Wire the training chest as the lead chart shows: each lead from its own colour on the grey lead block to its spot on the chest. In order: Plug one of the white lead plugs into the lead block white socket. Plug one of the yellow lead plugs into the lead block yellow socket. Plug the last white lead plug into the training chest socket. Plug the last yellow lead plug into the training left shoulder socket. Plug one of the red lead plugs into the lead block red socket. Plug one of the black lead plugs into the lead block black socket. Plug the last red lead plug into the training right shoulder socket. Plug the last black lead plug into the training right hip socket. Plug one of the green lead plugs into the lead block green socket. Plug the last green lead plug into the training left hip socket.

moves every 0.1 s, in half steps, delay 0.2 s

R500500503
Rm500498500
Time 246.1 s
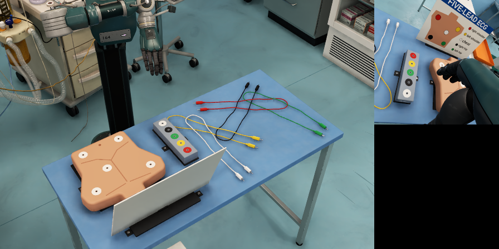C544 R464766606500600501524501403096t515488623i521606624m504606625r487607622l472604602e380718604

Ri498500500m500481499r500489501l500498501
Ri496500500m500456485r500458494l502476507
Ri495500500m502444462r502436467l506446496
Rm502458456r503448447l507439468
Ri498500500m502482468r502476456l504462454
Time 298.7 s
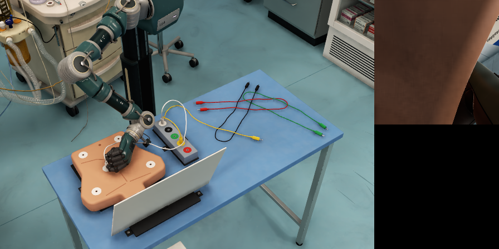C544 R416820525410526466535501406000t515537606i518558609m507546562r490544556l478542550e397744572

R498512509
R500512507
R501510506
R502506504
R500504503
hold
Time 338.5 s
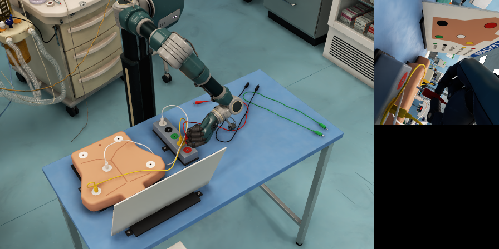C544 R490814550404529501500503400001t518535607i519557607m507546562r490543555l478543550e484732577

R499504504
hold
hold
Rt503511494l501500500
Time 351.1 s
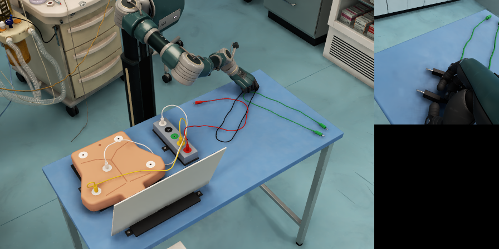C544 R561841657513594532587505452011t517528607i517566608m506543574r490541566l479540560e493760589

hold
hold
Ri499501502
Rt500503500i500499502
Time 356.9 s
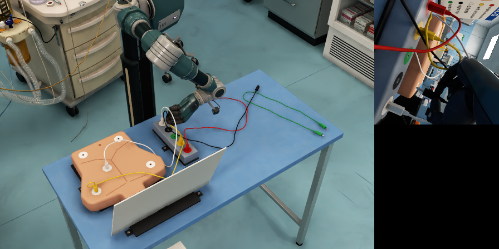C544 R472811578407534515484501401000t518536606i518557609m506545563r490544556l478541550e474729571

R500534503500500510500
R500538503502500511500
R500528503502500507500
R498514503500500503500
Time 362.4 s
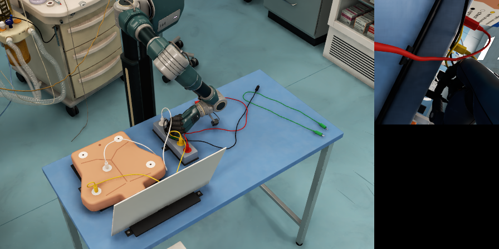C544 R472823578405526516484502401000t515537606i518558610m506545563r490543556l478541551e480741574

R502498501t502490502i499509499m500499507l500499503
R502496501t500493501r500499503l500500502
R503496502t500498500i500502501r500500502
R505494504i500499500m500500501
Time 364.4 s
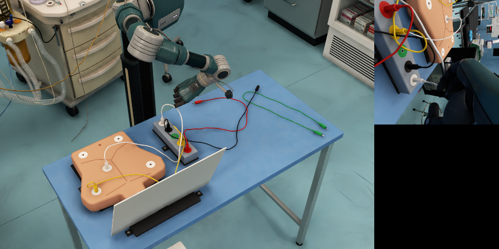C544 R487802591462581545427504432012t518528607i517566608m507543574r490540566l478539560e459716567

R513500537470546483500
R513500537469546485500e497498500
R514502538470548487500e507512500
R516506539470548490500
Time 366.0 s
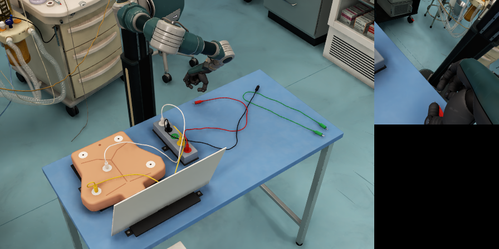C544 R502811618491597479419505558012t518528607i517566608m507543574r490540566l478539560e478717576

R518562540494556508500e509570494
R516574539497554508500e505582494
R511572528499538504500e505570496
R507558515499520502500
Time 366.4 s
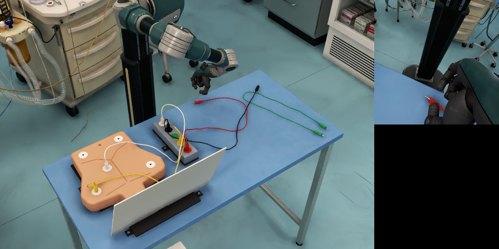C544 R505821626475595479448505585012t518528607i517566608m507543574r490540566l478539560e484725577

R501532508
R499514504500502497500
hold
hold
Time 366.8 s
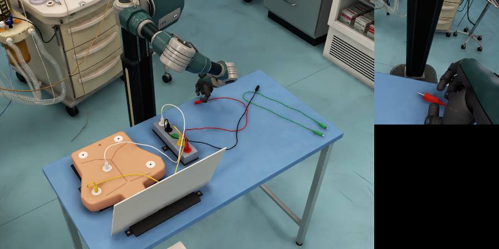C544 R506833630469594483464505593012t518528607i517566608m507543574r490540566l478539560e485736578

R500514507500502500500
R500528513500506500500
R499534512
R501530506e500532503
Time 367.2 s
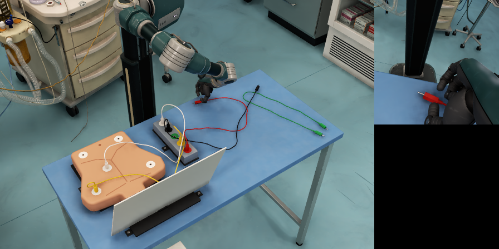C544 R506834630470594484465505594012t518528607i517566608m507543574r490540566l478539560e485737577

R500526503e491538498
R499520502e490534497
R499510502500500500500
hold
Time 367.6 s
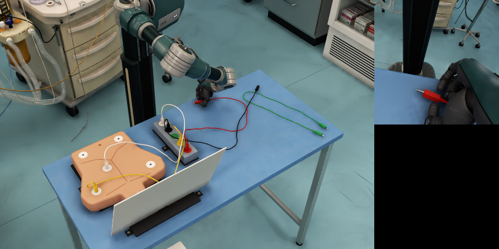C544 R506840632469594484467505594012t518528607i517566608m507543574r490540566l478539560e485743578

Ri500501502
Rt499501500
Rt500503500i500499502
R500504500t500505500i500497502
R498502499
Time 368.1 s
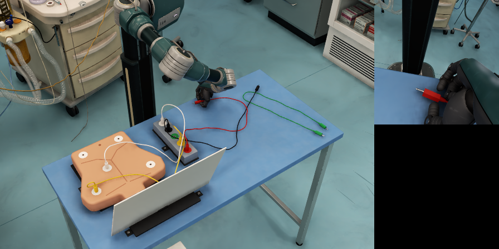C544 R506841632469594485467504594011t518528606i518565606m507543574r490540566l478539560e484745578

R498502499t500503500i500497501
Rt500502500i500496501
Rt500502500i500496501
R499500502t500502500i500496501
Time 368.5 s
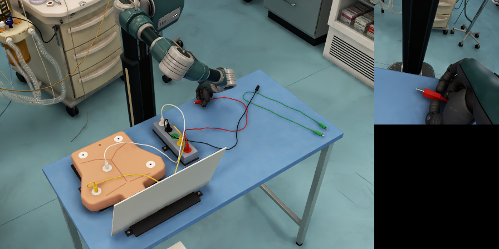C544 R506841632469594485467504594004t518533607i518561607m507544574r490540566l478539560e484745577

Rt500502498i500498499
R500502500t501511493i502490494m500500497r500500497l501501498
Rt502519487i504483488
Rt503521487i504481487m500500497r500500497l501501497
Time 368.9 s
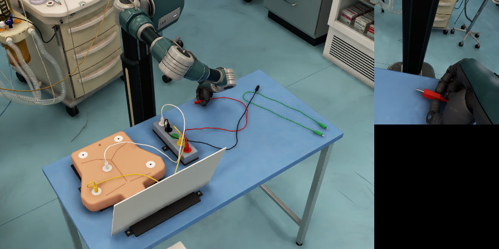C544 R506841632469594485467505594002t518534606i518559607m507544574r490540566l478539560e484744577

Rt502518490i503484491m500500497r500500497l501500497
Rt501513493i502487494m500500497
Rt501510495i502490496m500500497r500500497l500500498
Rt501513493i500488494m500500497r500500497l500500498
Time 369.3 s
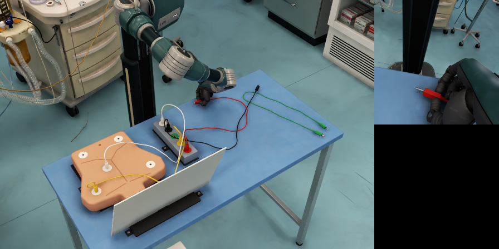C544 R507841632469594485467505594000t518536605i519558606m507544570r490540562l479540556e484744578

Rt502515491i498486492m500500497l500500498
Rt503518490i501484490m500500497r500501497l500501498
Rt503520488i503482488m500500497l500501498
Rt504521486i504480486r500501498
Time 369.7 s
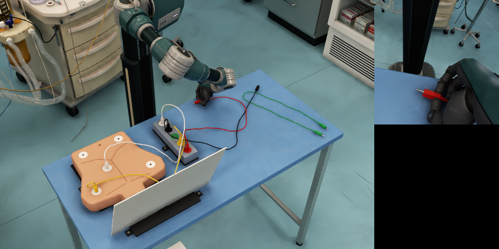C544 R506841632469594485467505594000t517536606i519558607m507544566r490540559l479540553e484744577

R500494503m500501498r500501499l500501499
R499482502r500501499l500501499
R497456500500498500500t503520487i504481487m500501499
R495432496500496500500t502515491i503485490m500501499r500501498l500501499
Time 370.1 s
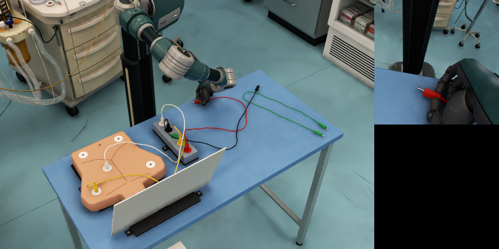C544 R506840632469594484467505594000t518536605i519558607m507544563r490541557l478541552e484744577

R491408486500488500500t501511494i502489493m500501498l500501498
R485396474500480500500t500508496i502491494r499501499l500501499
R478392459500470497500t500510495i502490494m499500500
R471398449501460496500t501512494i503487492m500500501l501499501
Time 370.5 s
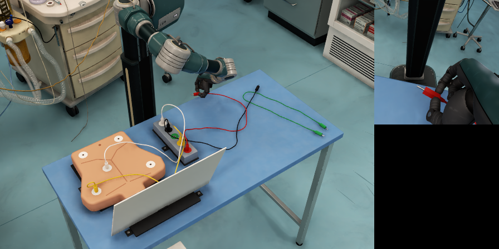C544 R505825629471594483462505592001t519536606i518558607m507546562r490542555l478542550e481735575

R466408438505452494500t501514492i503485490
R464420431506448495500t502517490i504483488
R465432427508448493500t501519488i504482486
R465442427510446493500t502521487i504480485
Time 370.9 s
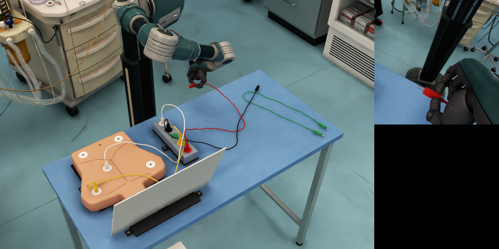C544 R500805617481596478437505577001t519536606i519558607m507546562r490543555l478542551e471721571

R462450427513446492500
R463456428516448492500e419480485
R466464428519450491500e415486487
R466470428520448493500
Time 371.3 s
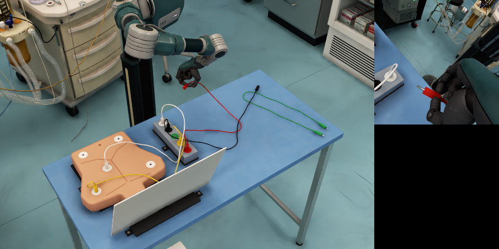C544 R492793602495598482413505549000t519536606i519558607m507546562r490543555l478542551e456714567

R466474428521448495500
R467478431524450498500
R468482432526452499500
R470486433527452500500
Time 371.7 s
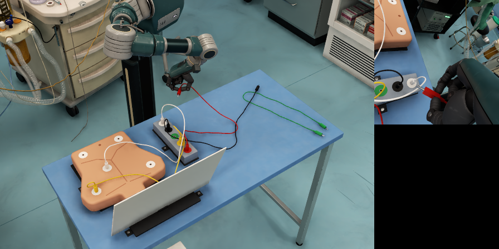C544 R485787587504600498401505516000t519536606i519558608m507546562r490543555l478542551e439713565

R470488433529454504500
R472490434530454507500t502520487i505479484e467510501
R473494435530454510500e482504501
R473498435529456511500e496494502
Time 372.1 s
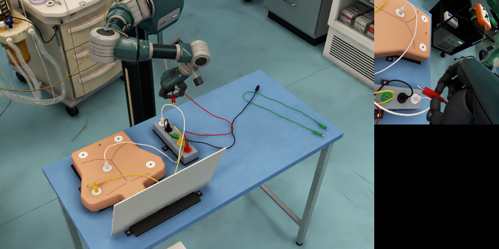C544 R479784574501598521401504484000t519536606i519558608m507546562r490543555l478542551e427716564

R474500438529456514500e508482503
R475502439530456517500e520476503
R476506442529456521500e533478502
R476510442528458523500e539486501
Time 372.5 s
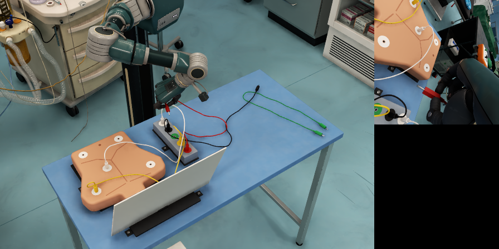C544 R472783561484590540411504455000t519536606i518558607m507546562r490543555l478542551e425714565

R476514442525458526500e543494499
R477516443524460528500e547504497
R478522446523460529500e550512497
R479528447522460531500
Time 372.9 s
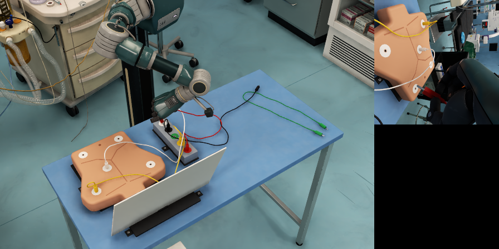C544 R466785549457576549427502432000t519536606i518558607m507546562r490543555l478542551e432711565

R478534449519460534500
R478544452518460536500
R480564453515462536500
R482578457512466534500
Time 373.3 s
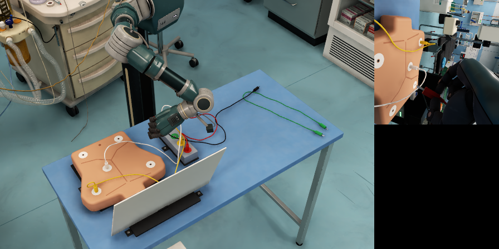C544 R460790537429555544448501415001t519536606i518558607m507546562r490543555l478542551e442715564

R486576472508476523500e540572497
R491560488503488512500e517562497
R496534499500496503500e501538498
Rt501519488i504481485
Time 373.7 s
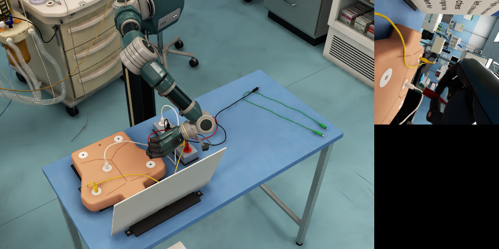C544 R456804529412535532466500406001t519536606i518557607m507546562r490543555l478542551e453726564

Rt501515491i504484488m500500499r500501499l500501500
R499500504t500510494i503488491l500501499
Rt499508496i502490493
hold
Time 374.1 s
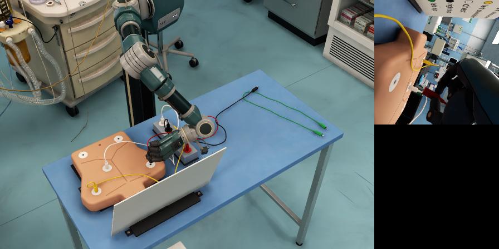C544 R456806529411534531467500406001t519536606i519557607m507546562r490543555l478542550e453730564

Rm500500501r500500501l500499501
hold
hold
R499518504507500508500
R501536506514500515500
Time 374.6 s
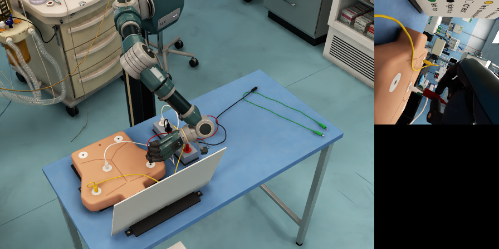C544 R456807529411534531467500406001t518535606i519557607m507546562r490543555l477542550e453731564

R501542506514498518500e528560509
R502530504510498513500e515552506
R499516504505500506500
R499504504
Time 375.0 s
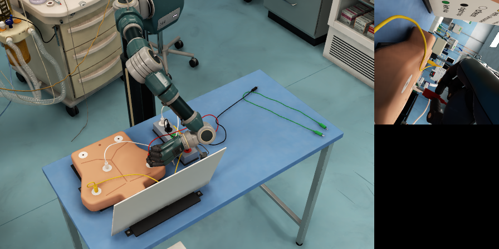C544 R456812529409525533467504406001t518535606i519557607m507546562r490543556l477542551e458738565

hold
hold
hold
hold
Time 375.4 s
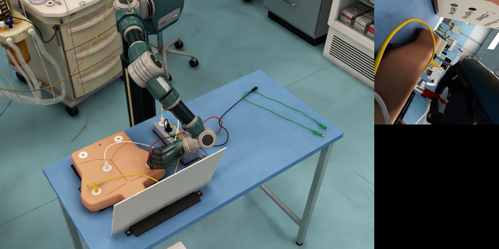C544 R456814529408521534466505406001t518535606i519557607m507546562r490543556l477542551e458741565

hold
R500496503
hold
hold
hold
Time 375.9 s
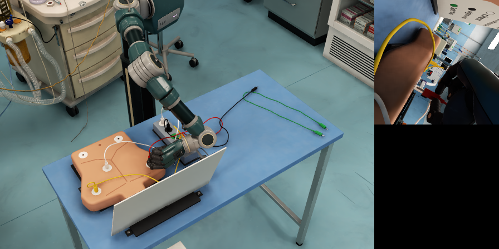C544 R456814529408521534466505406001t518535606i519557607m507546562r490543556l477542551e458741565

R499504504
R499512504499500502500
R499512504
R499508504
R499504504t501510495i503489492l501500500
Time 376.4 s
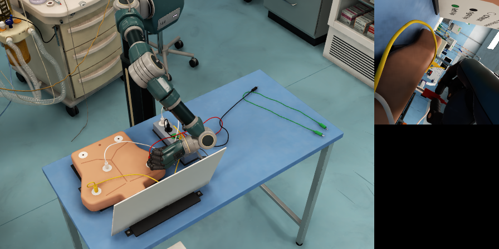C544 R456816529408521534466505406001t518535606i519557607m507546562r490543556l477542551e459742565

Rt501513494i503487491
Rt502515492i504485490
Rt502517490i504484488
Rt502520488i504482486
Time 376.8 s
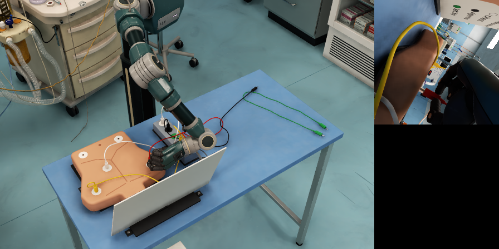C544 R456816530408521534466504406001t518535606i519557607m507546562r490543556l478542551e459743566

Rt503522486i505480484
R500502503
R500508503
R500514503
